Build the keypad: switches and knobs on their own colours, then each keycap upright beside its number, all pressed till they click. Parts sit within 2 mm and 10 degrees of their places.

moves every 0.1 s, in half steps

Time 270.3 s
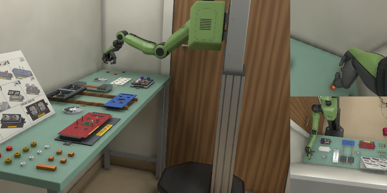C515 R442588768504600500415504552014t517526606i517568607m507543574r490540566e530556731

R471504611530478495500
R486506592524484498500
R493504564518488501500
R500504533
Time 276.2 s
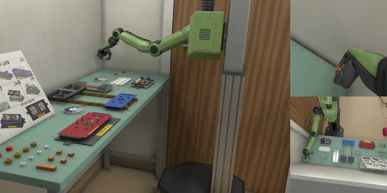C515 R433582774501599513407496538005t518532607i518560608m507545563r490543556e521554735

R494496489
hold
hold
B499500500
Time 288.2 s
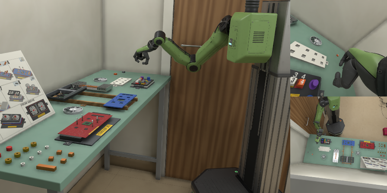C515 R497578726493597522419482555012t517528606i517567608m506543574r490540566e580574724

B500500488
B501500491
B506500497
B518500500
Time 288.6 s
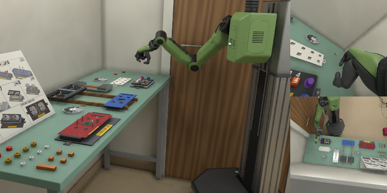C515 R499578730494597522420482557012t517528606i517567608m506543574r490540566e581574725

B532500501
B544500501
B553500501
B558500500
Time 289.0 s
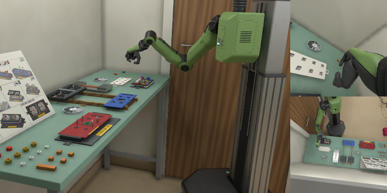C515 R481578727494597522420482557012t517528606i517567608m506543574r490540566e563574723

B561500500
B559500500
B554500500
B546500500
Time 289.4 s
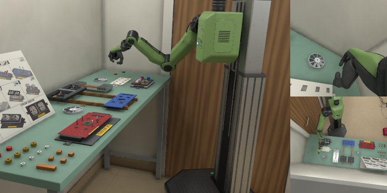C515 R455578724494597522420482557012t517528606i517567608m506543574r490540566e538574720

B535500500
B521500500
hold
B500500496
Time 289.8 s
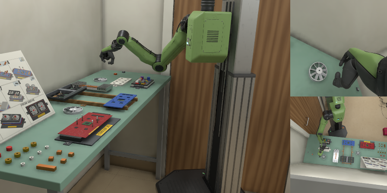C515 R444578723494597522420482557012t517528606i517567608m506543574r490540566e527574718

B499500492
B500500492
hold
hold
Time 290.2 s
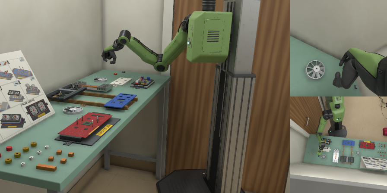C515 R447578725494597522421482559012t517528606i517567608m506543574r490540566e529574719

hold
R502504514498510500500
R502510532494522501500
R504516554490534502500
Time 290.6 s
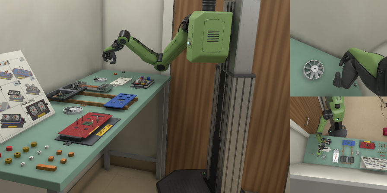C515 R447579728496598520426483565012t517528606i517567608m506543574r490540566e529573721

R508520570488546502500
R514522579489552504500
R517522584491556506500
R523520585493556507500
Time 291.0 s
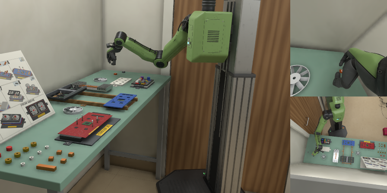C515 R449584745499599513456488589012t517528606i517567608m506543574r490540566e529569726

R527520584496556509500
R531518584497556509500
R533518583497556509500
R537520583500556510500
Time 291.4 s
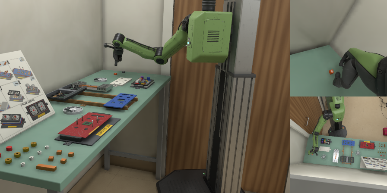C515 R455589763497599510498490599012t517528606i517567608m506543574r490540566e529564730

R543524582504556511500
R548532575504554511500
R547540567506548509500
R534542545503532506500
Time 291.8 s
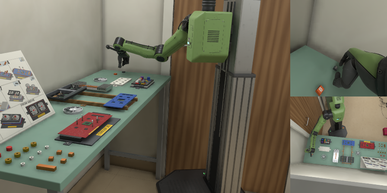C515 R465596779494599514538489592012t517528606i517567608m506543574r490540566e530561733

R521540525503518504500
R510524508
R504508501500502500500
hold
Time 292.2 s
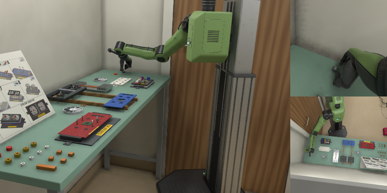C515 R467601783493599515545489588012t517528606i517567608m506543574r490540566e531562733

hold
R496504509
R493512519498498502500
R495518515501498504500
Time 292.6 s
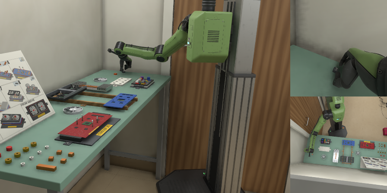C515 R467603785493599515545490589012t517528606i517567608m506543574r490540566e530561733

R499522506
R500516500500500502500
hold
hold
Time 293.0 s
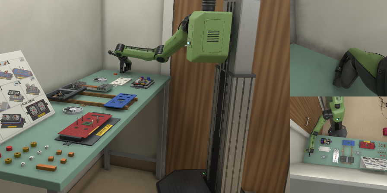C515 R466606786491599515545491589012t517528606i517567608m506543574r490540566e530562733

Rt500504500i500496500
Rt500505500i500495500
Ri500495500
Ri501495500
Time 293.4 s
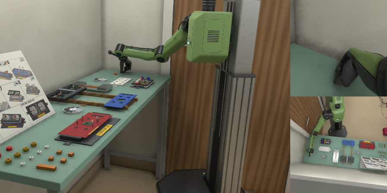C515 R466606786491598515545491589005t518532606i518562608m506543574r490540566e530562733

Rt500501500i501495500
Rt500497499i500499499
Rt500500499i500498498m500500499r500500499
Rt501504498i501496498m500500497r500500497
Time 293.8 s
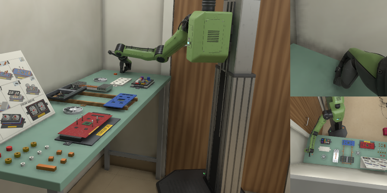C515 R466606786491598515545491589005t517531606i518560607m506543573r490540565e530562733

Rt501506498i501494498
Rm500500497r500500497
Rt500506497i501492496m500500497r500500497
R500496500m500500497
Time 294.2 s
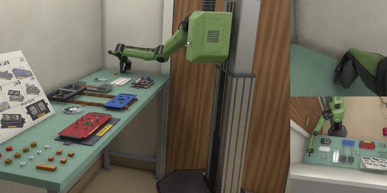C515 R466606786491599515545491589005t518532606i518560608m506543569r490540561e530562733

R500490500m500500497r500500497
R500482500
R500476500500502498500m500500497r500501497
R500476500
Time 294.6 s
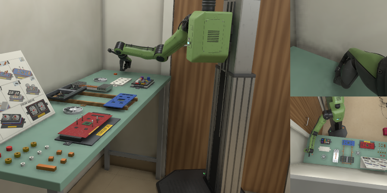C515 R466602786492599515546490588005t518532607i518560608m506543566r490541558e530561733

R500478500502502500500m500500497r500501498
hold
R502496500
Rm500502499r500502499
hold
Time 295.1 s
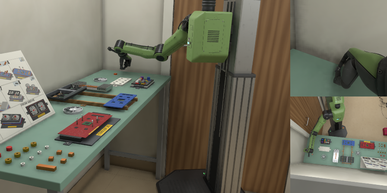C515 R467599786492598516546490588005t518532607i518560608m506545563r490543556e530560734

hold
R500492500e498492500
R500480500e498480500
R500468500500500500500e500468500
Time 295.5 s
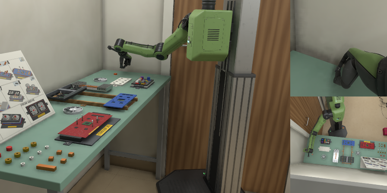C515 R467596786492598516546490588006t518532607i518560608m506545563r490543556e530558734

R500458500e498460500
R500448500e498456502
R500452498e500456502
R500456498e500458500
